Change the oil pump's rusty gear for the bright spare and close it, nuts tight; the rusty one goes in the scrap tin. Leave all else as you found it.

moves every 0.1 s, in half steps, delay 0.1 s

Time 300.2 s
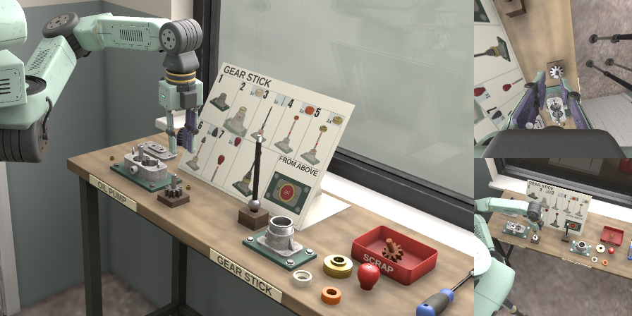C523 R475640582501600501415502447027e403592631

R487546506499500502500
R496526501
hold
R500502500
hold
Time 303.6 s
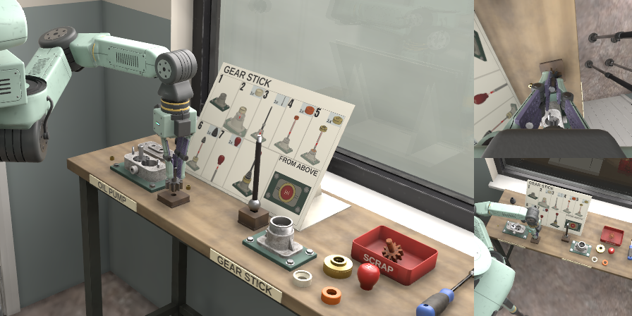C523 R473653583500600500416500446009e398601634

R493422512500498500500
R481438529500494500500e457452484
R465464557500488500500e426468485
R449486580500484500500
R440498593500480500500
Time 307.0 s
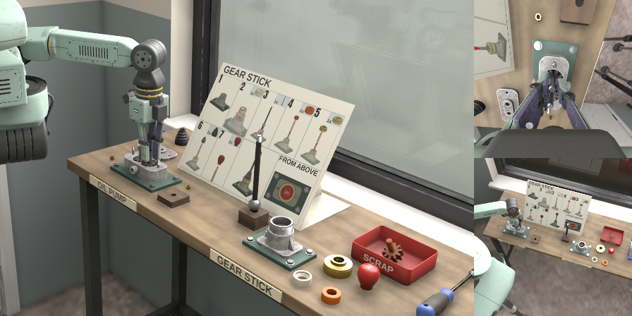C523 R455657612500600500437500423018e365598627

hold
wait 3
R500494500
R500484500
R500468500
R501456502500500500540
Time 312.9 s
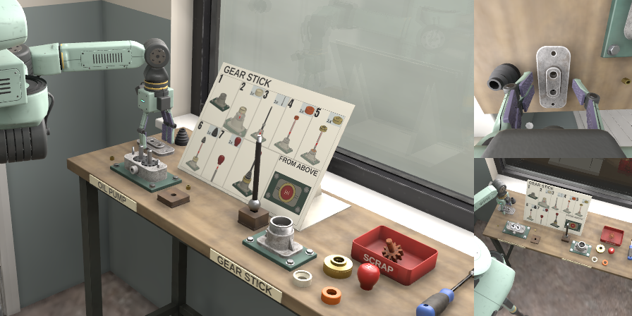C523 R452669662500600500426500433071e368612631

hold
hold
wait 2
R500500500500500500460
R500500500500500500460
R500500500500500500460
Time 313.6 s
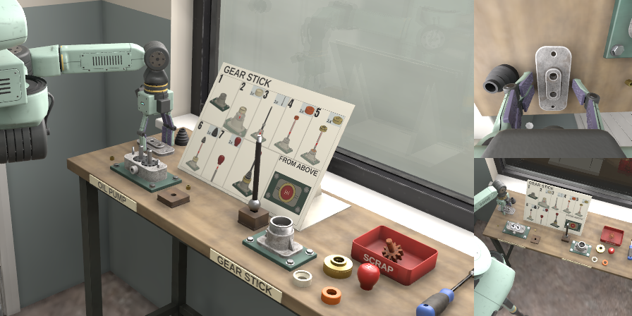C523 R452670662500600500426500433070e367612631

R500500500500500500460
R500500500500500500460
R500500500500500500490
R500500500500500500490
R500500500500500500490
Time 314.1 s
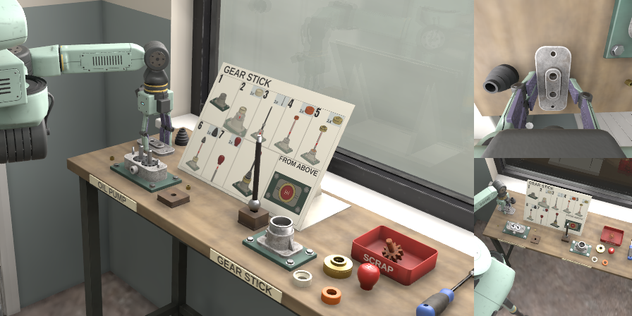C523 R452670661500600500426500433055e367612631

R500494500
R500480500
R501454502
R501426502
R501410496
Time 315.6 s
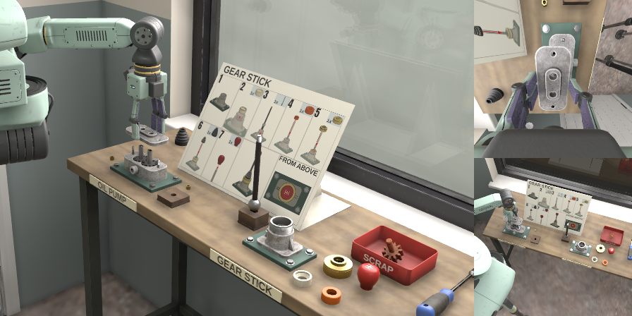C523 R452646620499600501428500430055e363596625

R498514473
R502512493
R502506499
hold
hold
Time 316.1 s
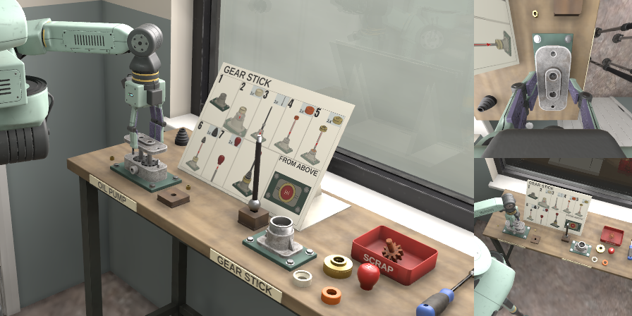C523 R452649615500600500429500430055e363596625

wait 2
R500508500
R498516501
R500516500
R500514500
hold
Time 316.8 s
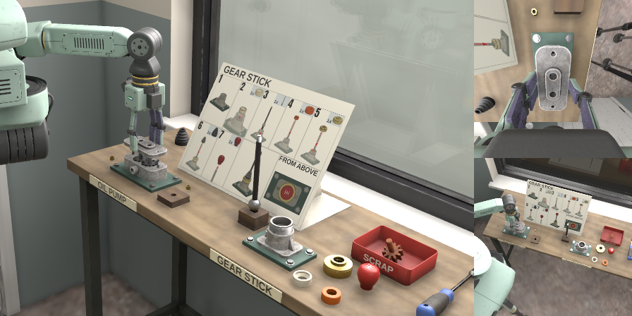C523 R452651615500600500429500430055e362597626

hold
R500498500
hold
R500500500
R500508500
R500516500
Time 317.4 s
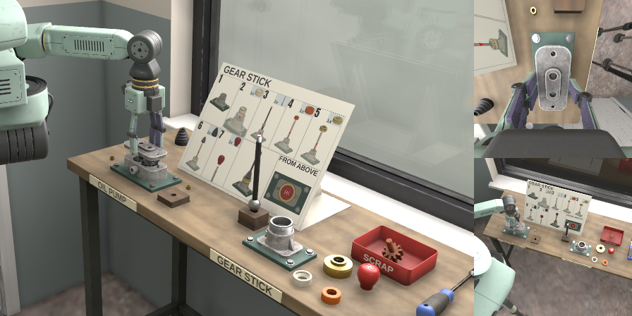C523 R452653615500600500429500430055e362598626

R500524500
R500526500
R500522500
R500514500
R500506500
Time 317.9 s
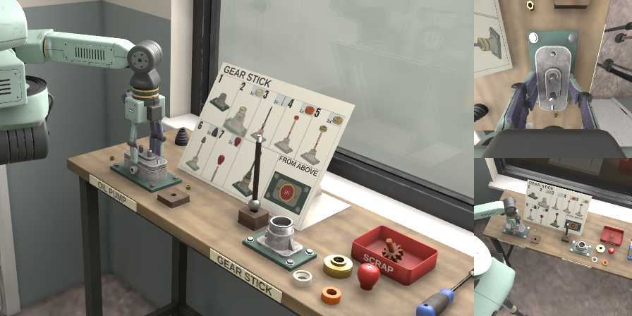C523 R452659615500600500429500430055e362600626

hold
hold
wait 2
R500502500500500500512
hold
hold
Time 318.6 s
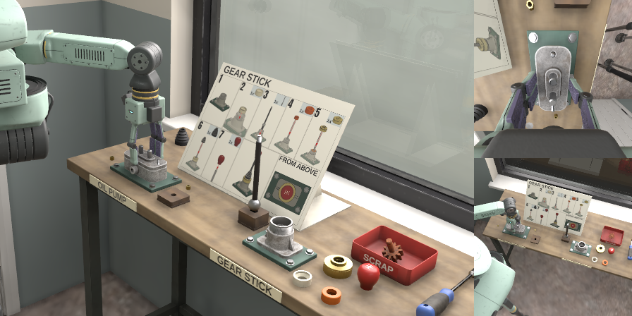C523 R452660615500600500429500430058e362600627

hold
hold
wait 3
R500488500e498500501
R500474500500500500460e502494499
R507454496500502500460e510482499
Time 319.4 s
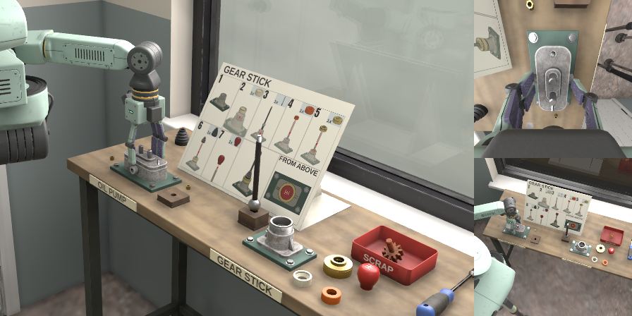C523 R452659615500600500429500430067e362600627

R520442490500506500460
R545458476500512500460
R570482462500518500466
R592494451500524500500
R597502448500526500500
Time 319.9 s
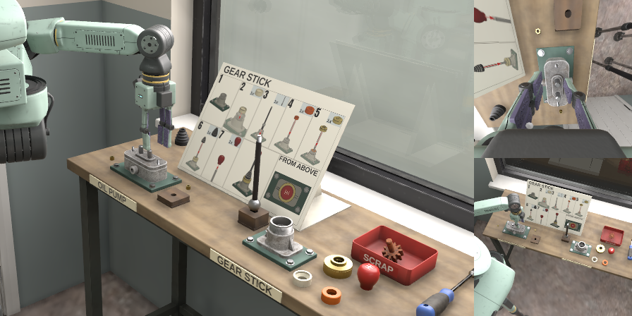C523 R461648610500600500423500436034e373594629

R584514454500522500500e601502516
R559528468500516500500
R533544484
R511552495501504498500
R502542499
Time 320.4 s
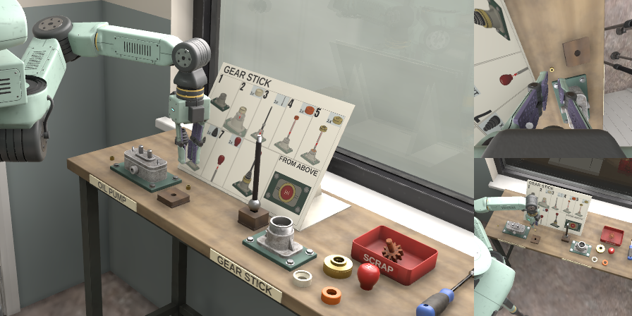C523 R480654600499600500413499450018e396595632

R500524500499500498500
R500510500
hold
hold
hold
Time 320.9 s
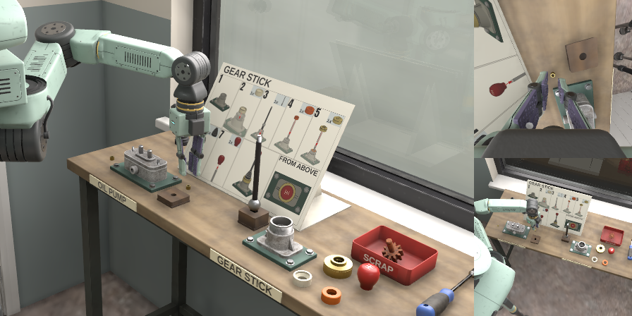C523 R480660600500600500413500451018e396598633

hold
R500512500
R500526500
R500538500
R500542500
R500534500
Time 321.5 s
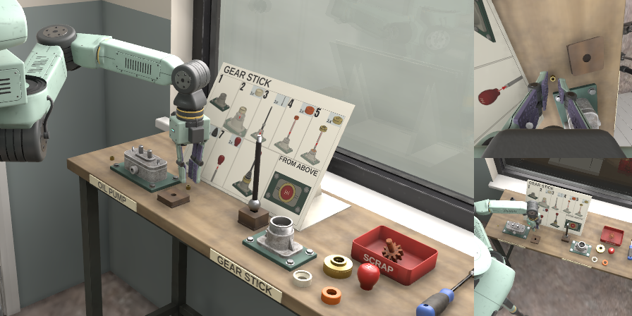C523 R480666600500600500413500451018e396600634

R500520500
hold
R500502500
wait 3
R500500500500502500482
hold
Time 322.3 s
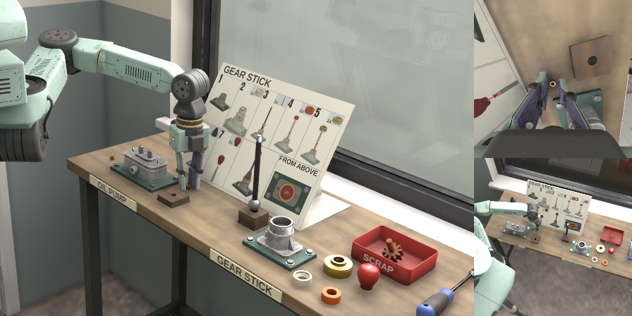C523 R480670600500600500413500451018e397602634

R500500500500500500500
hold
hold
hold
hold
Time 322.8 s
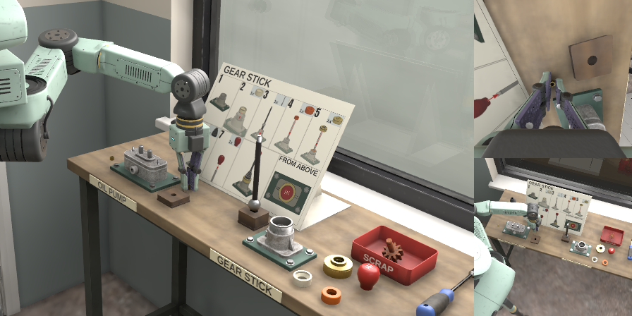C523 R480670600500600500413500451007e397602634

hold
R500492500
R500478500
R500454500e497486497
R500428500
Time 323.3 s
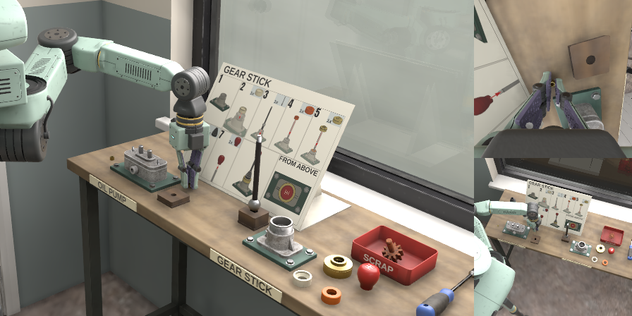C523 R480668600500600500413500451007e396601634

R496414501500498500500
R489414503501496502500
R469434509501488502500
R441466518498474501500
R425492523498468501500
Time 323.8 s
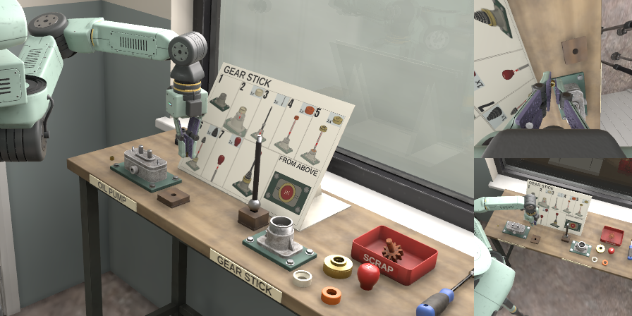C523 R477647601500600501415501447007e392592631

R423508523500468500500e414508486
R444524515501476502500
R471534509499488502500
R489534505
R496528501500498500500
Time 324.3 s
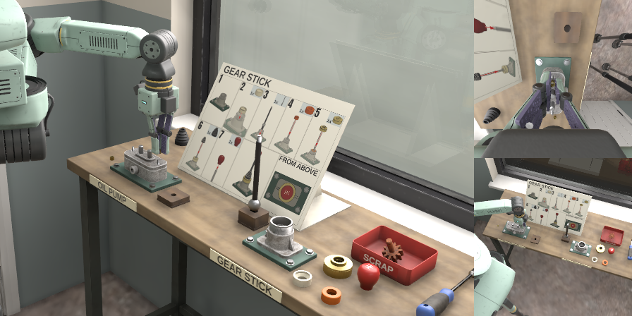C523 R461651606500600500430500429006e374594628

R500522500
R500516500
R500512500
hold
hold
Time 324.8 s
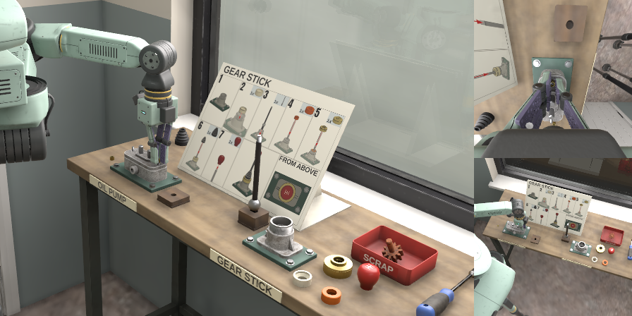C523 R461656606500600500430500428007e373596629

R500502500500516500500
R500502500500540500500
R498502501500574500500
R498502501500602500500e506544513
R499502502500616500500
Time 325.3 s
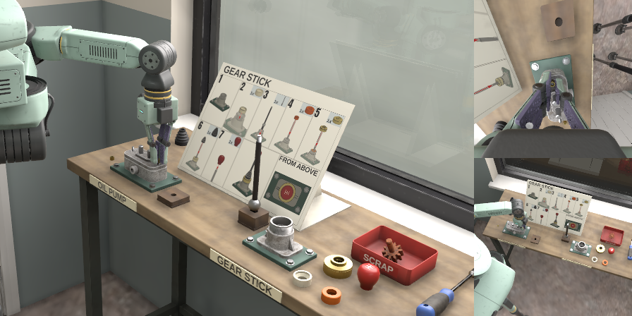C523 R461656606500600500412500452006e373599630

R501502502500618500500
R501502502500620500500
R501502502500622500500e503512503
R500502500500620500500
R500502500500618500500e502506501
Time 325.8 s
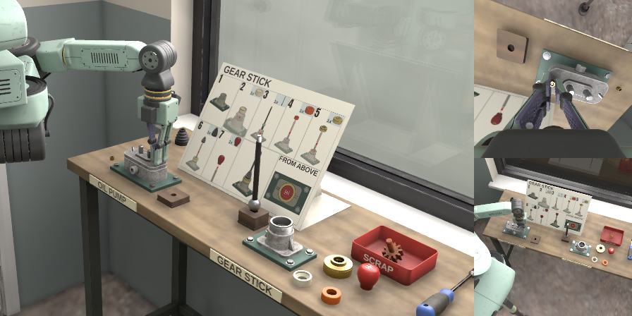C523 R461656606500600500418500557006e375608632

R500502500500618500500e498494499
R500500500500618500500
R500500500500618500500e500500500
R500500500500618500500e502498499
R500500500500608500500
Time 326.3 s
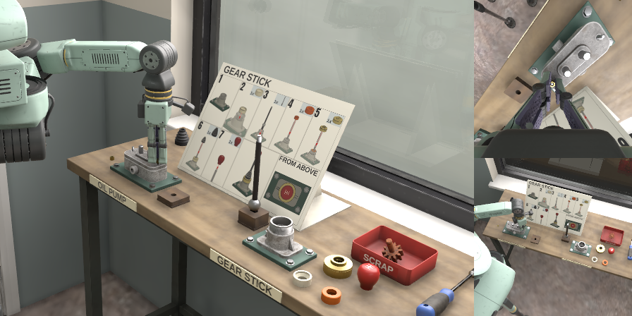C523 R461656606500600500515500599006e375608633

R500500500500590500510e499492498
R499500498500540500508e496468493
R498498499501480502500
R499498498500432500500
R500500500500398500500
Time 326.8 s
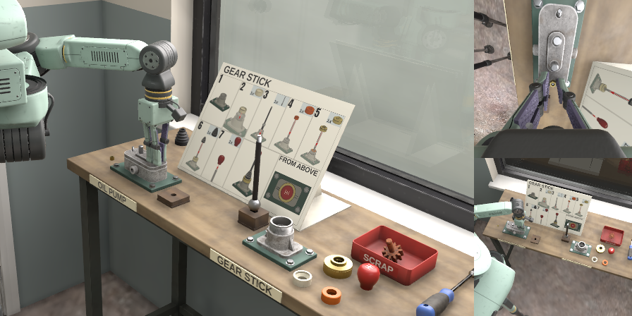C523 R461656606500600500562500579015e375605632

R500500500500384500500
R500500500500384500500
R500498500500380500500
R498498501502382499500e496484493
R498500501502382499500e497494497
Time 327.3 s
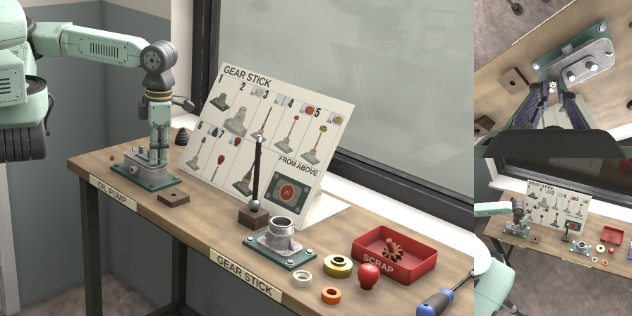C523 R461656606500600500464500593015e374593628

R500502500499382498500e498504501
R500500500500380500500e499494498
R500500500500380500500e501504502
R502500499500382500500e499494498
R502500499500384500500e501504502
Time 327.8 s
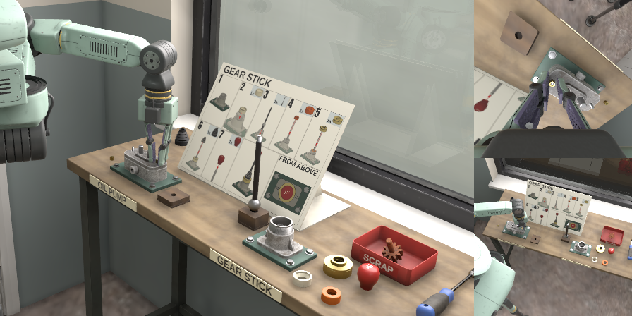C523 R461656606500600500400500509015e373593628

R500500500500392500500e500500500
R500500500500410500486
R498500499500460500500
R498498499500516500500
R498500501500568500500e500534513
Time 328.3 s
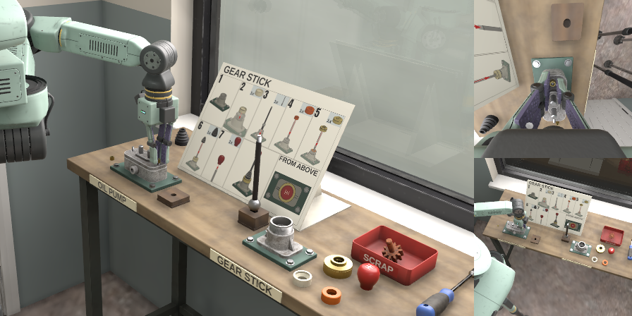C523 R461656606500600500426500433009e373590627

R498500501500604500500
R500500500500616500500
R500500500500620500500
R501500502500618500500e506546513
R501500502500620500500
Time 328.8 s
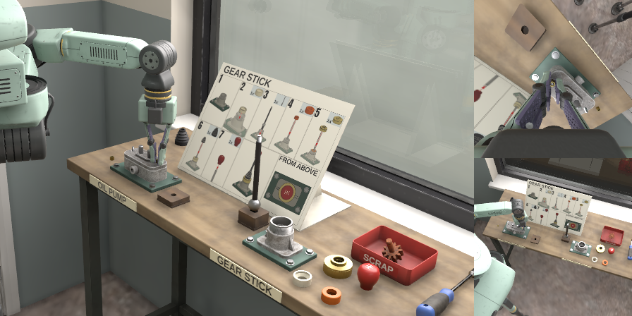C523 R461656606500600500401500515007e374601631

R501500502500618500500
R500500500500618500500e503514503
R500500500500618500500e504506501
R500500500498618501500e502506501
R500500500498616501500e501492498
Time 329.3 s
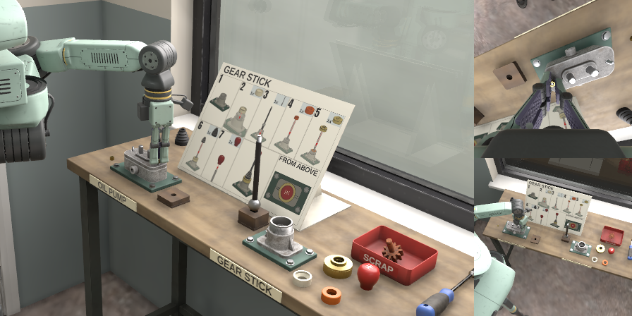C523 R461656606500600501471499596007e375608633

R500500500500616500500
R500500500500608500500e502500499
R500500500501592502510e502490499
R499500498501542502508
R498500499500484500500
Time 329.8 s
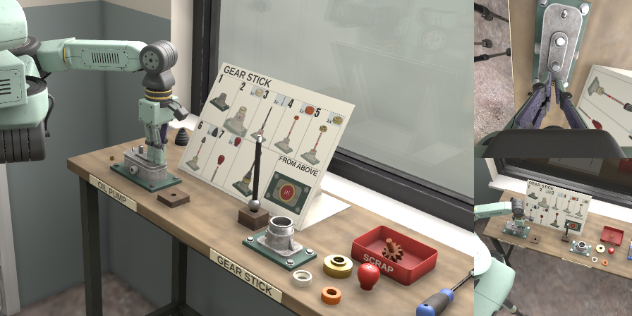C523 R461656606500600500565500576008e375608633

R500500500500432500500
R500498500500398500500
R500500500500384500500
R500500500500380500500
R500500500500380500500
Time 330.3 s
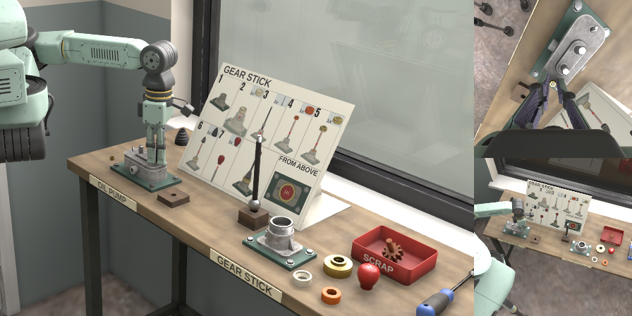C523 R461656606500600500508500600015e374600631

R499500498499382498500e493460483
R499500498501384498500e496488493
R500498500500380500500e498498499
R500500500500380500500e501504502
R500500500500384500500e500498500
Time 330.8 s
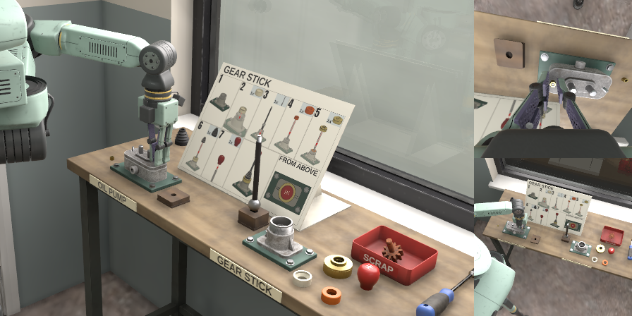C523 R461656606500600500414500550015e373593628

R500500500500382500500e498500501
R500500500500382500500e498486494
R500500500500392500500e499492496
R500500500500408500485e500500500
R500500500500460500500
